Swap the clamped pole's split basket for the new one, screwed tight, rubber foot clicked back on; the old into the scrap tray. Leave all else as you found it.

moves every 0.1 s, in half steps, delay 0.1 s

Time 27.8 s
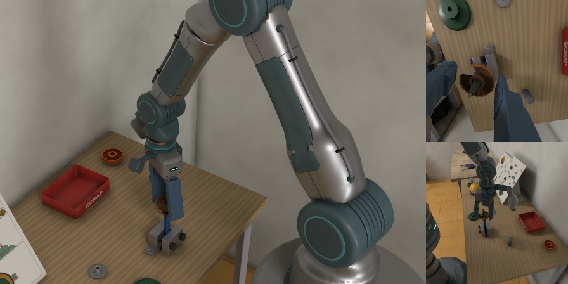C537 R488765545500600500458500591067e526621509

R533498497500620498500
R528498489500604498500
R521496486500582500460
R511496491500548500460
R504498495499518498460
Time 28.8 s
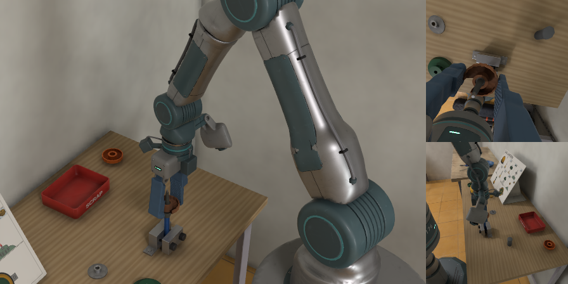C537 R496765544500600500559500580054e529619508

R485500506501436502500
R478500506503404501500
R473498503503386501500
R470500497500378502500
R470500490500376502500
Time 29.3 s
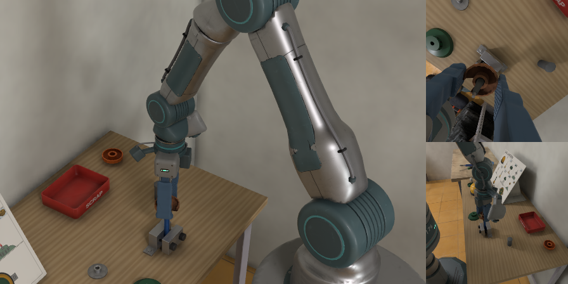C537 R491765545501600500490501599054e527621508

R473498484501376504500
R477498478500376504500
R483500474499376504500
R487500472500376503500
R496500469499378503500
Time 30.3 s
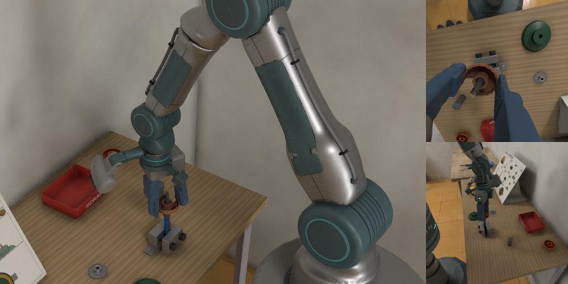C537 R487765534500600502429501430054e525618502

R528498487497378500500
R530498494497378499500
R531498501499378496500
R530498507500378496500
R526498514501378496500
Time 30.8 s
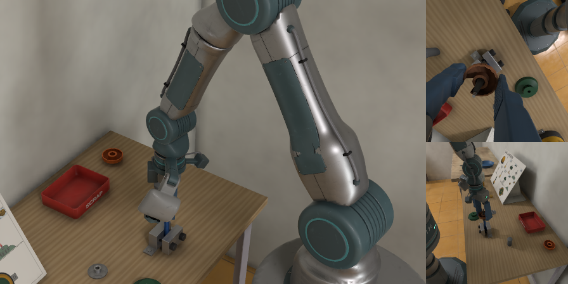C537 R493765532499600501521501402054e528616501

R523496517501378498500
R517496523502378497500
R512496527503378497500
R506494529504378498500
R499494529504380499500
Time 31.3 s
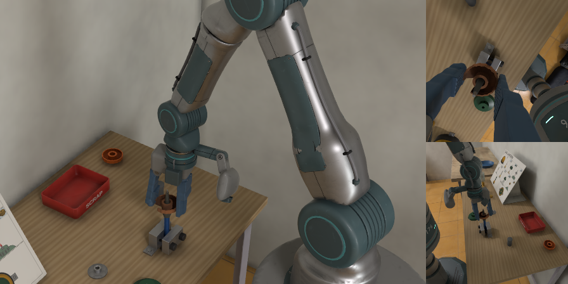C537 R498764536499600499597500476053e531617504

R495494524504396500500
R492494519504418501500
R494494510504452501500
R497494505503482502500
hold
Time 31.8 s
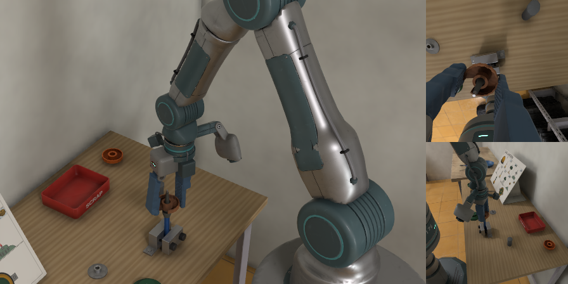C537 R497764542501600499584500555053e531618507

hold
R503496502502500501515
R505500503502506501513
R510500500502528501500
R511500491500554500500
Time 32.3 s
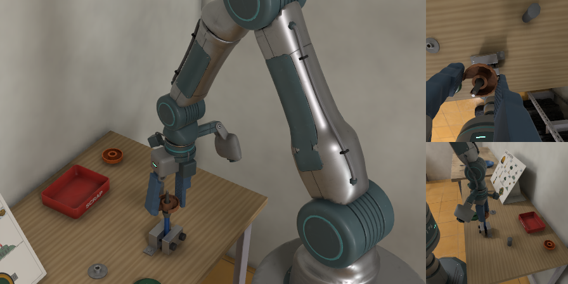C537 R498764542500600500585500553065e531618507

R508496477500584500500
R507498468501604498500
R502498466500614498500
R495498468498618500500
R486498470498618500500
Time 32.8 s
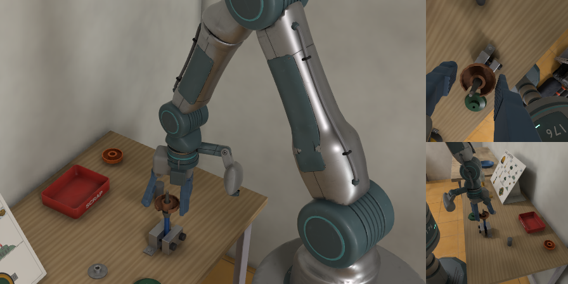C537 R499765536500600501596500471067e531616504

R483498475500614500500
R482498481500594500500
R484498491499572501460
R491498496497540501460
R498498499500514500460
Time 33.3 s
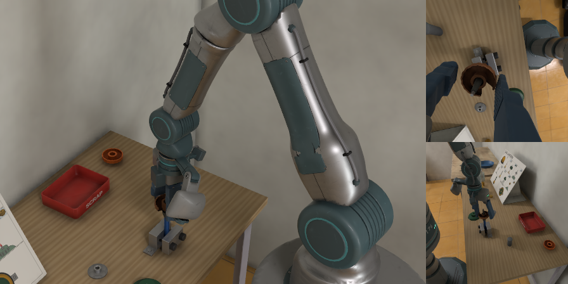C537 R494765532500600500542500409059e529616501

R504498495500500500460
R506498496500494500490
R509498499500474500490
R513498506500446500490
R519498512500416500500
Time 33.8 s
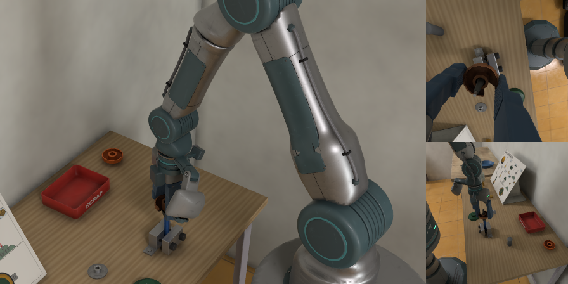C537 R495765532500600500551500414053e529616502

R519498518500394500500
R516496524500384500500
R511496527502384499500
R505496528504384500500
R499494529504388501500
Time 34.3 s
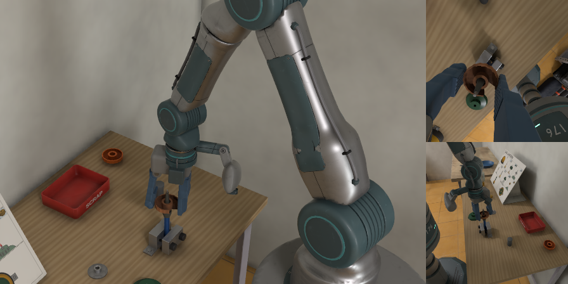C537 R498764537500600499600500494053e531617505

R495492524504406500500
R494492517504430501500
R496496509502460501500
hold
hold
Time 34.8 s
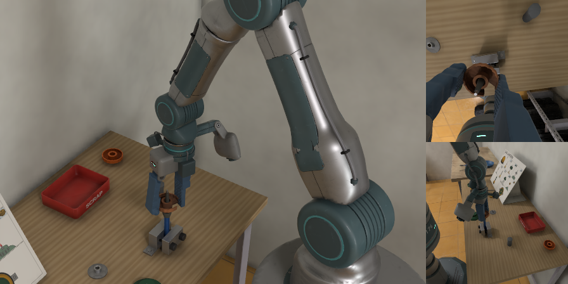C537 R497764542501600499583500556053e531618506

hold
R500490500
R500482500
R500464500
R500448500501502503500
R496430502
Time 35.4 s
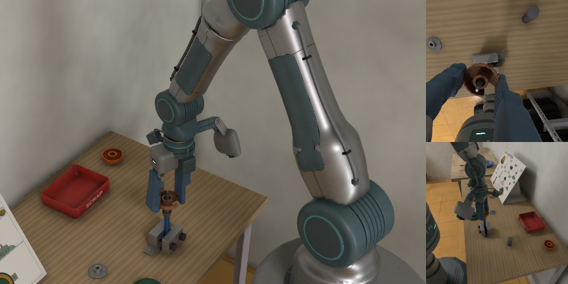C537 R497759542500600500583500556053e534614503

R489422505502500501500
R473426515504496501500
R455444528506496502500
R437472539507494505500
R425498548508492506500
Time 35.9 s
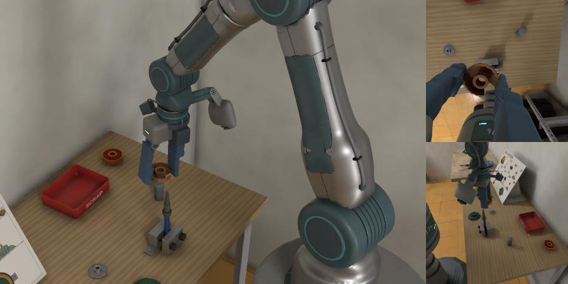C537 R492743545499600503582499557053e539610497

R423524553509492504500
R425544554511492505500
R429558552511492508500
R431564550511492509500
R432566550512494507500
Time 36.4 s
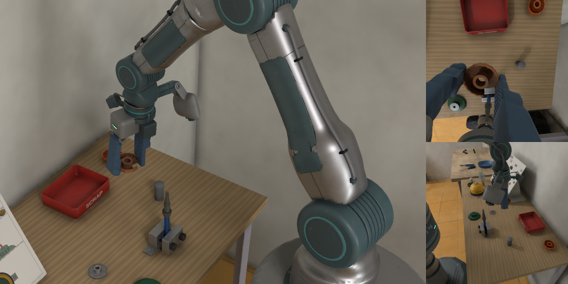C537 R472750559495599510578498563053e526620506

R430566554512494507500
R428564555512492510500
R429562556511492509500
R438554549512492508500
R446544543510494507500
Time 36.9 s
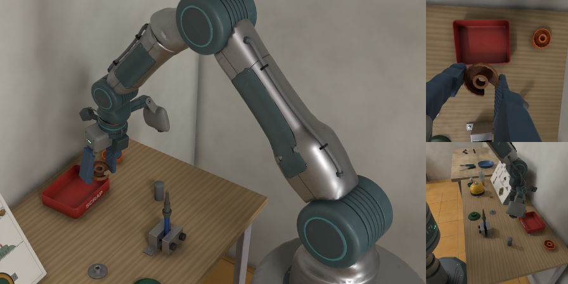C537 R453768574489598518573496568053e511637517

R460530528507496507500
R474518519
R489508509503498503500
hold
hold
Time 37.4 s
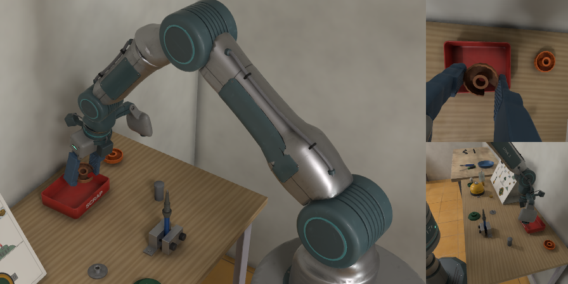C537 R443776581485596522571495570053e505647521

hold
R494508500
R486520503
R480538503500498500500
R482550505
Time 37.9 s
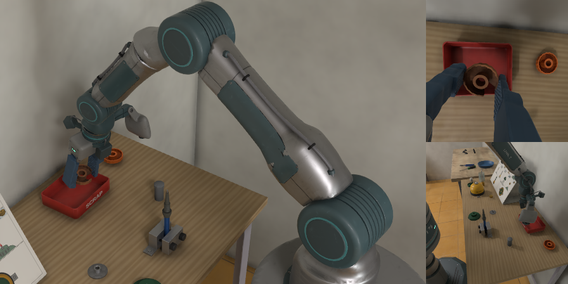C537 R441779582484596523571495570053e503651523

R489552503
R496542501
R500524500
R503510500500500500515
R503502503500500500514
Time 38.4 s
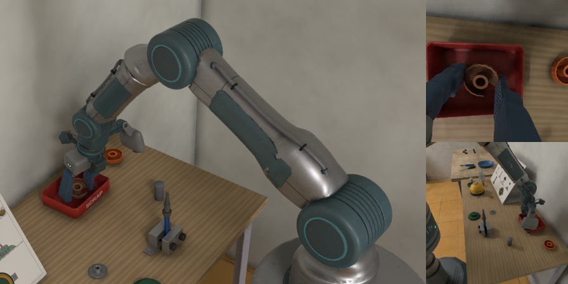C537 R439790582484596522570495571053e500658525

R503498503
hold
R503498500
hold
hold
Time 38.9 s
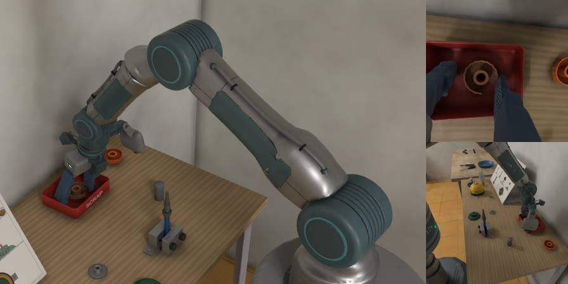C537 R439790583484596522570495571067e500659525

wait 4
R504496499
hold
hold
R501498499
hold
R501496499
R501490499
R503480497
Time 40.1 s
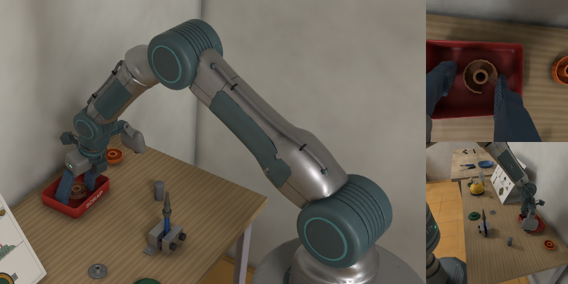C537 R439790583484596522570495571067e500659525

R506462497
R507448499500504500500
R513444507497514500500
R520450517494524497500
R527466533491536495500
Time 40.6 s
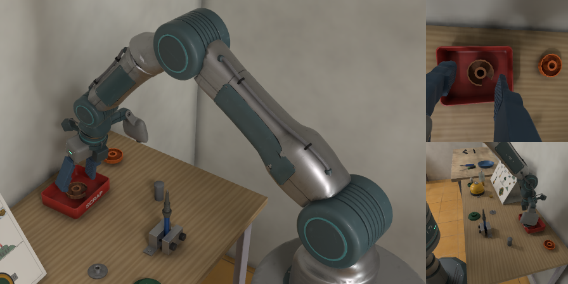C537 R442778584487597522577496564067e504651523

R531484541488546495504
R536498545486554495500
R539502548486558496500
R539504550486558498500
R538506550485558499497
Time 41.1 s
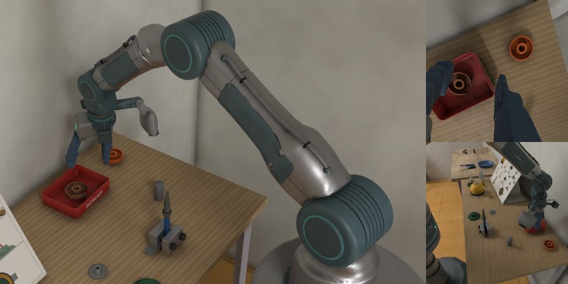C537 R450777595498599515596498527071e505656529

R538506551485560501500
R537504550488560503500
R534504546488554502500
R526502537490544503500
R518502527493532504500
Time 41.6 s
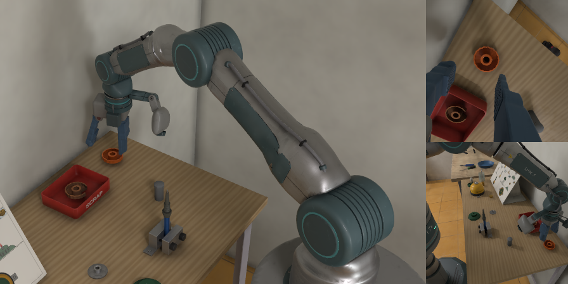C537 R459779608501600503597499475068e510667540

R513500517497520503500
R508500506498510501500
hold
hold
hold
hold
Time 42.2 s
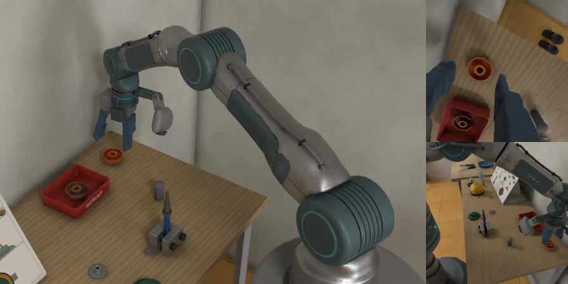C537 R461780612500600500593500463068e512671543

hold
R499496496
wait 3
R499508498
R497520499500500500503
R494538500500500500503
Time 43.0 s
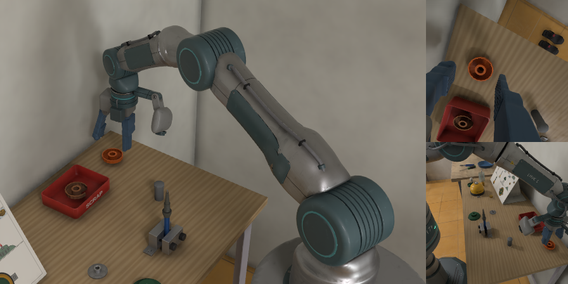C537 R461780612500600500593500463068e512672543

R492546501500500500503
R494546500500500500503
R496534500503500501496
R499520498
R499508498501500502460
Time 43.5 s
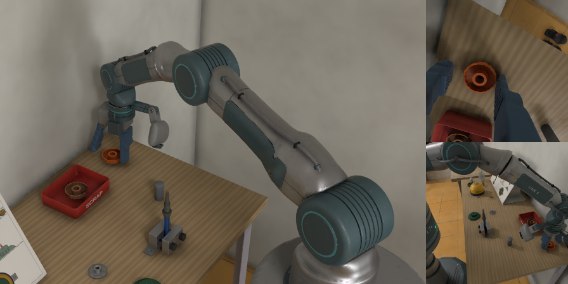C537 R459791612500600500593500463072e510681545

R499502498500500500460
R497500499500500500460
R499500498500498500490
R501500497500498500490
R501500497500500500490
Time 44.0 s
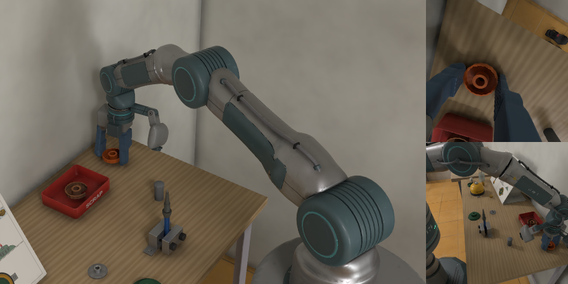C537 R459792613500600500593500463055e509683545

hold
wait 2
R501488497
R501474497
R501452497
R503442497
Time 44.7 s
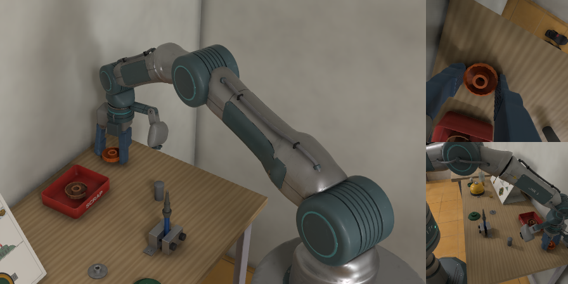C537 R459790613500600500593500463055e510681545

R501444497
R501462497
R501480497
hold
hold
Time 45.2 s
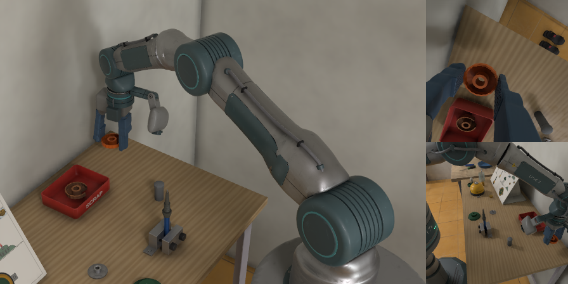C537 R459780613500600500593500463055e511674543

hold
R506492487500496500500
R514486475501492502500
R525476458501488502500
R536468442500484500500
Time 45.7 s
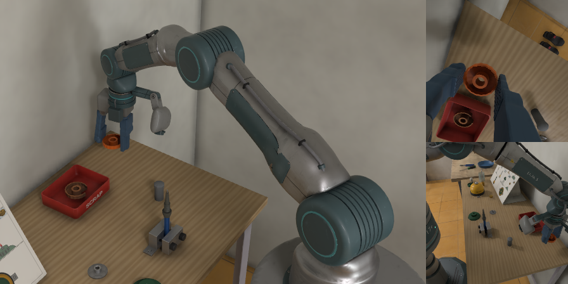C537 R460778610499600500594501467055e511670542

R544460428500478500500
R549456419500474500500
R551452413498472500500
R550452413498472500500
R549450414498472500500
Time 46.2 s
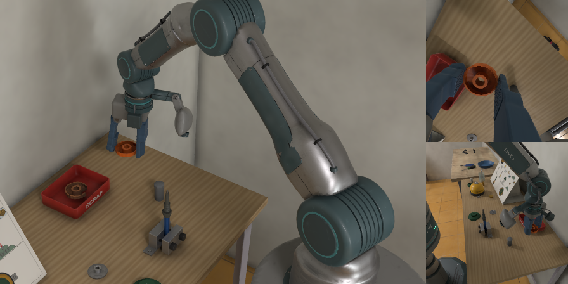C537 R473767588498600501600502490055e520641530

R549450416498472500500
R547448414498472500500
R548446415498472500500
R546444415498472500500
R545442417498474500500
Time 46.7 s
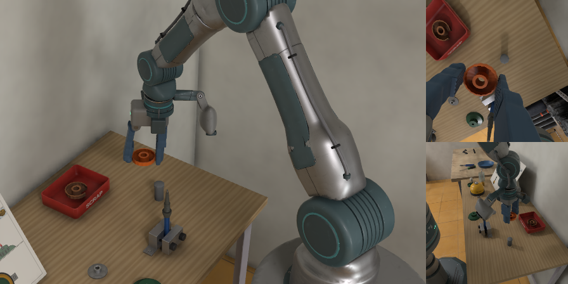C537 R484755568497600500599503513055e528625517

R541442418498474500500
R539446419498472500500
R536464423498474499500
R531484432497476501500
R524506449497482501500
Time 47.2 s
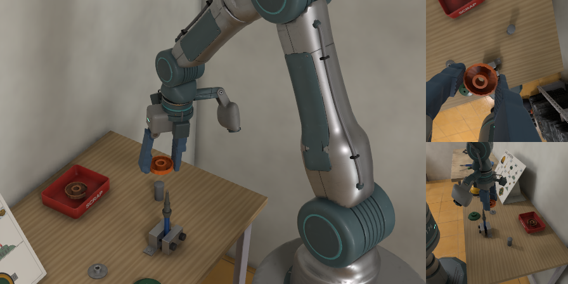C537 R495744546496600498592504538055e541610498

R518522464498488499500
R510526478498494499500
R504520491
R502510496
hold
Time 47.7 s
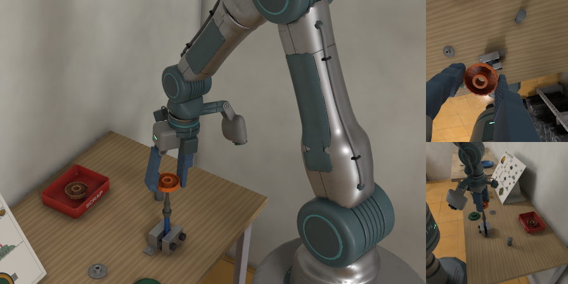C537 R498749541496600497590505544055e540610498

hold
hold
R503506499500502500500
R503518499500504500500
R502534496498506499500
R501544498498506499500
